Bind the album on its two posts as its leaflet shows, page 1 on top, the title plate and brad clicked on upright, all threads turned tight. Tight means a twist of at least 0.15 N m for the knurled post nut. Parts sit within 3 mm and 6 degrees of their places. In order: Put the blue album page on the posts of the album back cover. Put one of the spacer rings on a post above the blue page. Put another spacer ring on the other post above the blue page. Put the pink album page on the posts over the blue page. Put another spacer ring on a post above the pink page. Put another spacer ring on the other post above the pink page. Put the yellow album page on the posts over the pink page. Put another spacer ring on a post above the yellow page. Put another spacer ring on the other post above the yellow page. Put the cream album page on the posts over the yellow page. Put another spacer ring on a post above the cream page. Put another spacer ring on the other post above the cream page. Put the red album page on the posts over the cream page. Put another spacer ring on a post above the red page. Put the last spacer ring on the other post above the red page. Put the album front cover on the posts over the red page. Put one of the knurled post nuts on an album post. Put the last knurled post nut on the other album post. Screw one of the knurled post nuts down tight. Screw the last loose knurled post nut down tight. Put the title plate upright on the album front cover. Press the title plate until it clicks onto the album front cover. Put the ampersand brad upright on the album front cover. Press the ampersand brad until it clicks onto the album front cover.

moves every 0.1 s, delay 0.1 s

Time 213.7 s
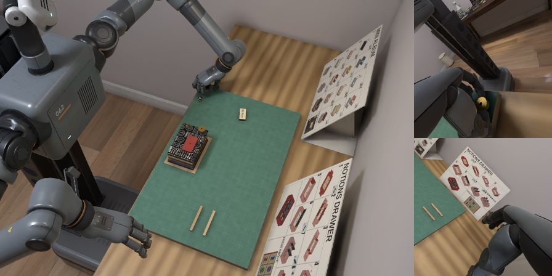C554 R455724345500600500599500489096t517487622i529606623m506607625r482607621e360724327 L502795525500600500595500532011t517474608i525437609m506456574r487460566e461696557

hold
L500501500t500494499i499506498m500500497r500500497
Lt500495499m500500497r500500497
Lm500500497r500500497
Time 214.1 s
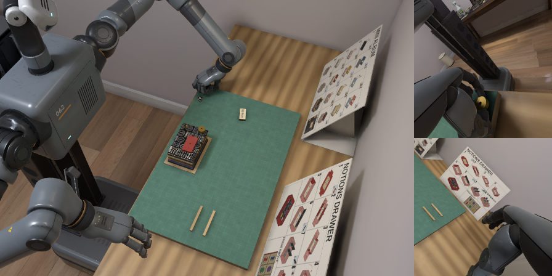C554 R455724345500600500599500489096t517487622i529606623m506607625r482607621e360724327 L502796525500600500595500532009t517472607i525437608m506456571r487460563e461696557

Lm500500497r500500497
hold
L500495499m500500497r500499497
L499486498
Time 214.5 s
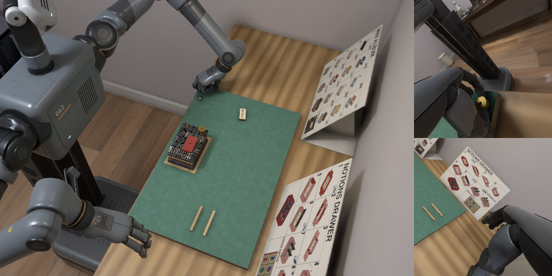C554 R455724345500600500599500489096t517487622i529606623m506607625r482607621e360724327 L502796525500600500595500532009t517472607i525438609m506456568r487460560e461696557

L497478490m500500497
L493475478m500499498r500499499
L489478467
L487483458
